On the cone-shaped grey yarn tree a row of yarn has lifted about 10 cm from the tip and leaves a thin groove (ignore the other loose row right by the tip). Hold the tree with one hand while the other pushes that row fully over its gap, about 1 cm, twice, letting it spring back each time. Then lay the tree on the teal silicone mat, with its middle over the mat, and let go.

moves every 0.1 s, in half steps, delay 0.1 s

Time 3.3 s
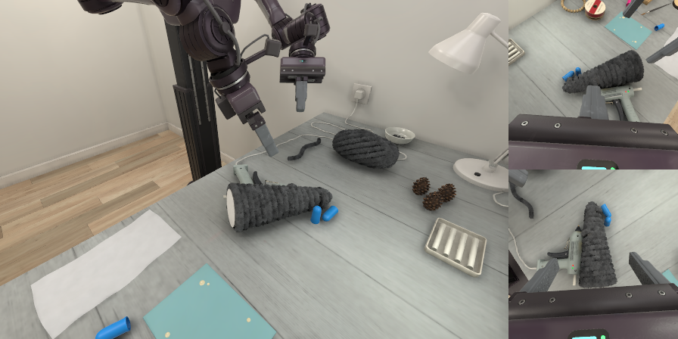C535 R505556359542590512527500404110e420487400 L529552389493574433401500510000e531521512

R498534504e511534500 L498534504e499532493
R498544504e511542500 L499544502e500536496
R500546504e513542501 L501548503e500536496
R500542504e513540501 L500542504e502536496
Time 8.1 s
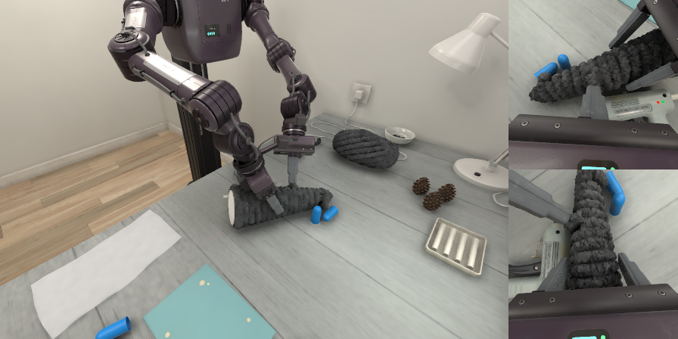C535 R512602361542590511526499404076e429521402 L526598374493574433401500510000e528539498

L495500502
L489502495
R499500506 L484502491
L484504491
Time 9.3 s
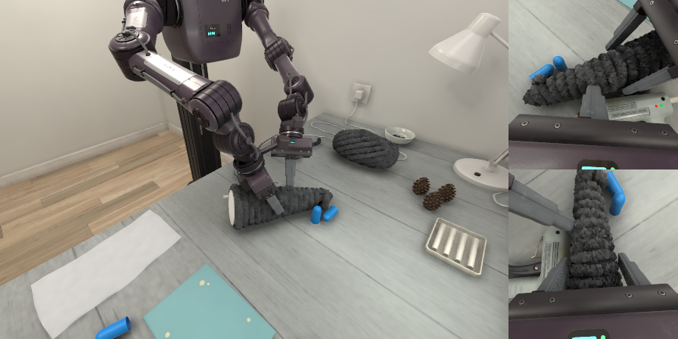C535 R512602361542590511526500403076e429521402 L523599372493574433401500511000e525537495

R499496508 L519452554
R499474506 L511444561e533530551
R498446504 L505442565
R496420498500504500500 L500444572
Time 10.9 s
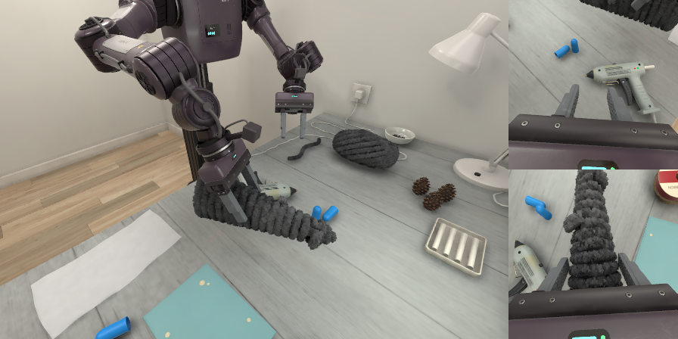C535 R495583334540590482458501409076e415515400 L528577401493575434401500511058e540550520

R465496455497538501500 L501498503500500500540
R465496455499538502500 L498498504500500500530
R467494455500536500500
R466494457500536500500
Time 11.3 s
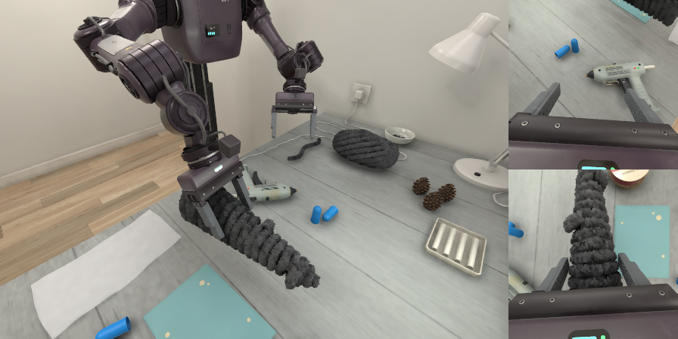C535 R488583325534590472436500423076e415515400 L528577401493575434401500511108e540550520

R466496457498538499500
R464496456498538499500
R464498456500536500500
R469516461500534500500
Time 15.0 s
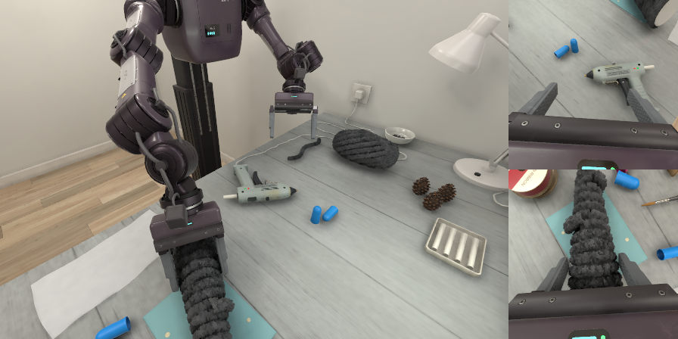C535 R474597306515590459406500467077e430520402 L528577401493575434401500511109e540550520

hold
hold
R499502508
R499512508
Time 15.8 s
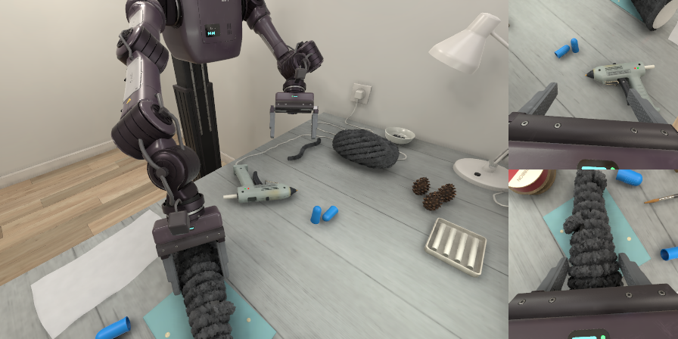C535 R474601305515590459406500467078e434519403 L528577401493575434401500511109e540550520

hold
R499496508
hold
hold
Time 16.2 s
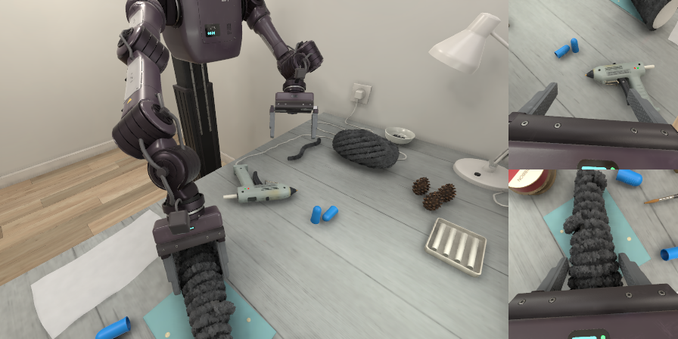C535 R474601305515590459406500467077e434519403 L528577401493575434401500511109e540550520

hold
hold
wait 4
R499496508500500500533
hold
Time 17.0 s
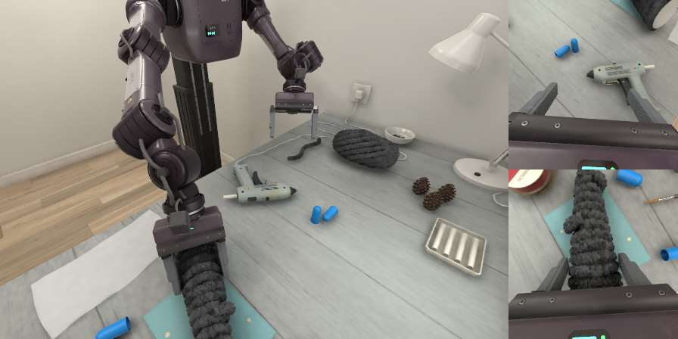C535 R474601305515590459406500467077e435519403 L528577401493575434401500511109e540550520

hold
hold
hold
hold
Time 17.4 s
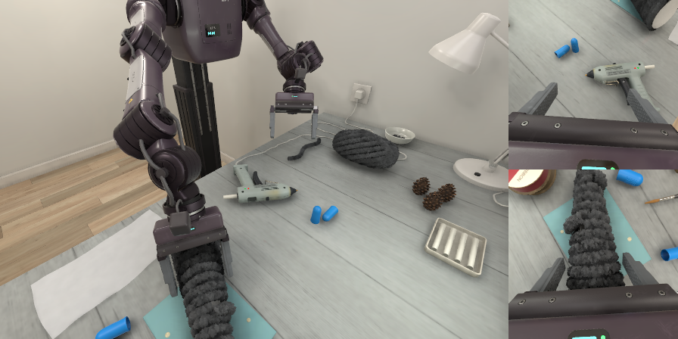C535 R474601305515590459406500467097e436518403 L528578401493575434401500511109e540550520

hold
hold
R495482511498500499500
R491468520
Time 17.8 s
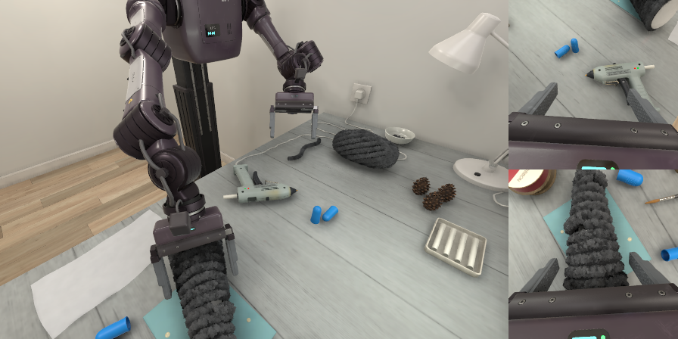C535 R474599305515590459406500467110e433519403 L528578401493575434401500511109e540550520

R487460531
R486444538
R488426543
R487418547
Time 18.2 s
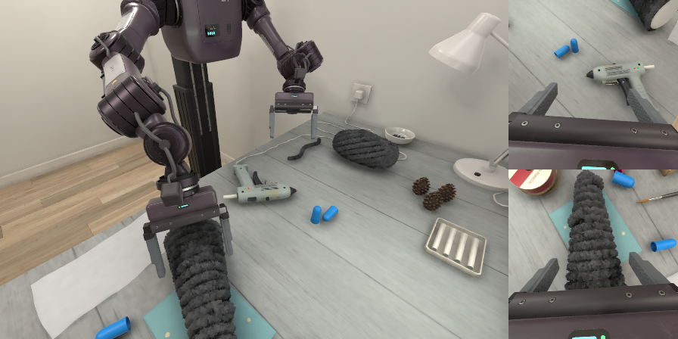C535 R471588312515590458406500467110e414522402 L527577401493575434401500511109e539550520

R486420548
R485424550502500501500
R483428551
R485438546
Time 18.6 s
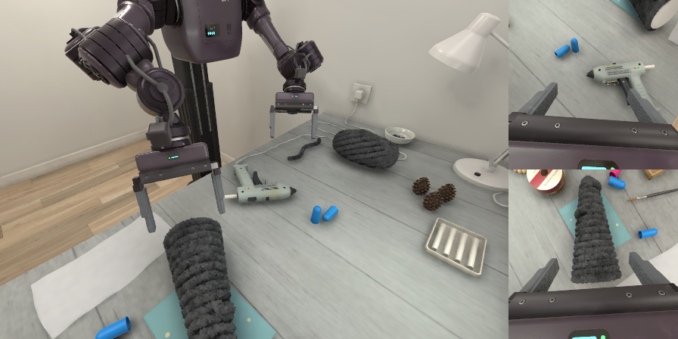C535 R468573322515590458406500467110e406520402 L528578401493575434401500511109e540550520

R490452535
R496470520
R499488508
hold
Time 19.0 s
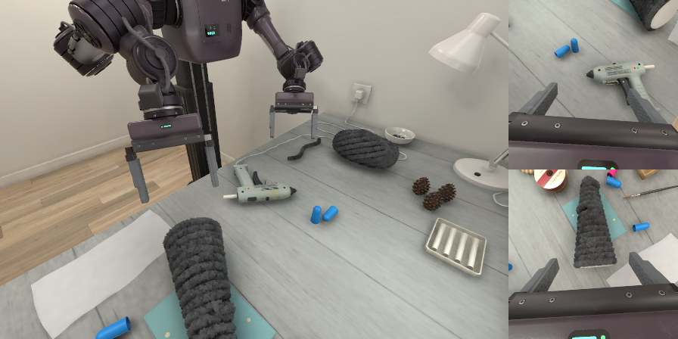C535 R466565328514590458406500467110e400518402 L528577401493575434401500511109e540550520

hold
hold
hold
R500494504
R500494504
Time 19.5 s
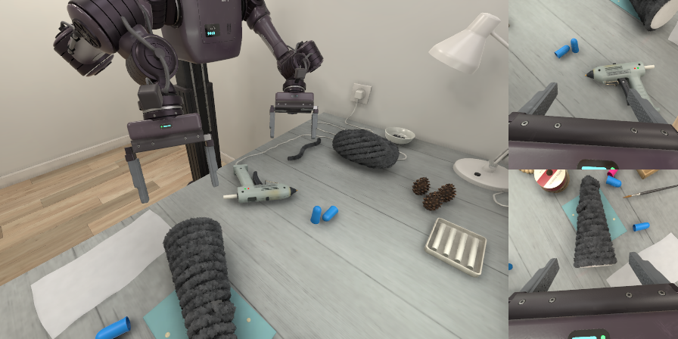C535 R466565327514590459406500467110e401517402 L528577401493575434401500511109e540550520

hold
hold
hold
hold
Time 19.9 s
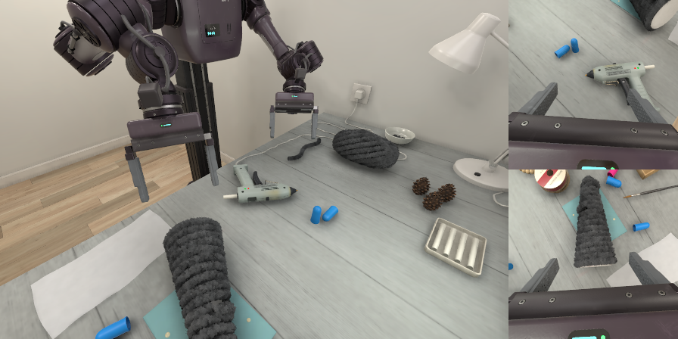C535 R466565328515590459406500467110e401517402 L528578401493575434401500511109e540550520

hold
hold
hold
hold
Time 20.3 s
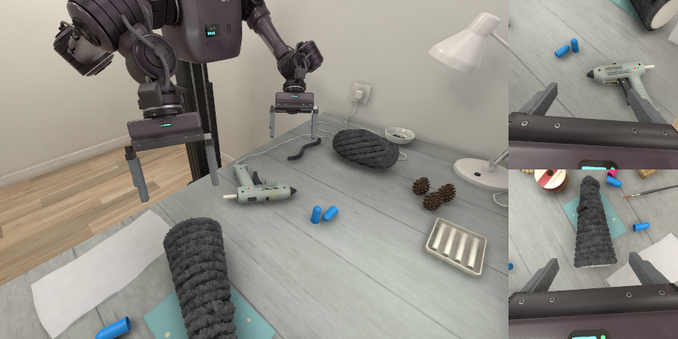C535 R466565328515590459406500467110e401517402 L528578401493575434401500511109e540550520

done
